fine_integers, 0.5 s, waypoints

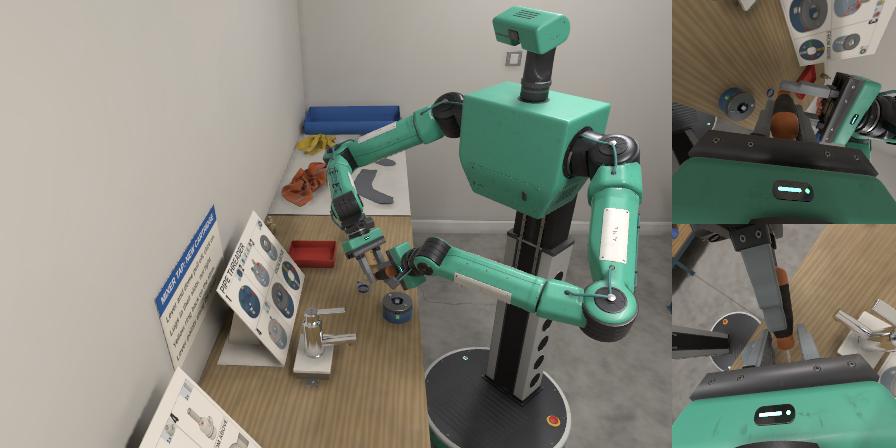R 520 -100 1067, -1 61 -80, 100 0 -1, 38. L 518 -73 1089, 1 -76 -65, 0 -65 76, 29. Base. Camera 1274 736 1899, -51 -69 -51, -79 61 -4
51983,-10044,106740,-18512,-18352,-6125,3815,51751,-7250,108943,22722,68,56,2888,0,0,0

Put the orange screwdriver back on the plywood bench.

51983,-10044,106740,-18530,-18371,-6156,15,51761,-7245,108956,22789,46,62,4988,3,-43,6
